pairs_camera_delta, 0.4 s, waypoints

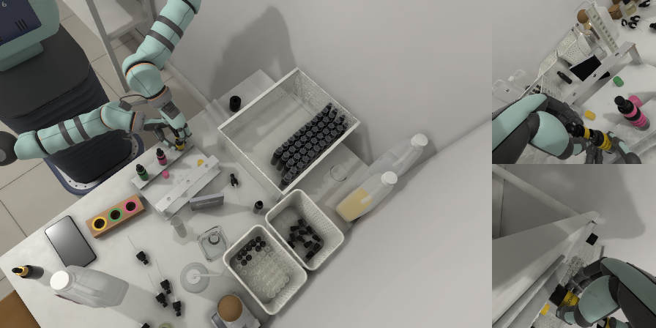R -202 -64 966, 65 76 8, 69 -64 34, 19, tips 12 21 105, 20 52 105, 6 51 106. L -195 -88 904, -9 38 92, -81 -57 16, 14, tips 13 -27 104, 20 -54 105, 5 -52 105. Base. Camera 928, 9 -38 -92

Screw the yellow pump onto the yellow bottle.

R: position x=+0 y=+0 z=+0 grip=-15 thumb thumb_x=+1 thumb_y=+12 thumb_z=-3 index index_x=-1 index_y=-5 index_z=-1 middle middle_x=-1 middle_y=-7 middle_z=-3 | L: position x=-1 y=+4 z=+1 rotation rx=+0.7 ry=+0.3 rz=+0.0 grip=-14 thumb thumb_x=+1 thumb_y=-10 thumb_z=-3 index index_x=-1 index_y=+5 index_z=-1 middle middle_x=+0 middle_y=+5 middle_z=-2 | base forward=+0 left=+0 turn_left=+0.0
